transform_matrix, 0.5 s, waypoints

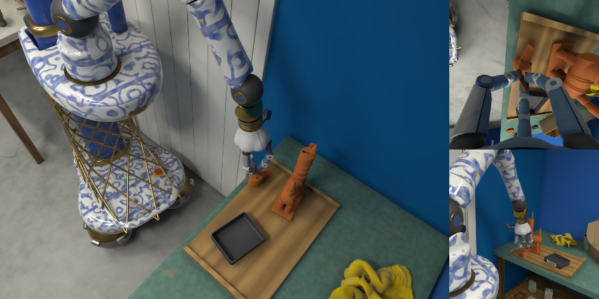R 556 203 87, 25 2 -97, 96 -14 24, 8, tips 0 -17 146, 7 5 146, -9 6 146. Camera 899 -218 883, -44 39 -80, 62 78 4
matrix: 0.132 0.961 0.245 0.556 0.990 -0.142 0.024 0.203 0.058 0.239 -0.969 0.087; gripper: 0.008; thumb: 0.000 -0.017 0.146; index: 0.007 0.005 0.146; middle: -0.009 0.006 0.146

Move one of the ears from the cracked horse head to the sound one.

matrix: 0.131 0.961 0.245 0.556 0.990 -0.141 0.025 0.203 0.058 0.239 -0.969 0.082; gripper: 0.000; thumb: 0.000 -0.013 0.144; index: 0.002 0.003 0.144; middle: -0.005 0.003 0.144
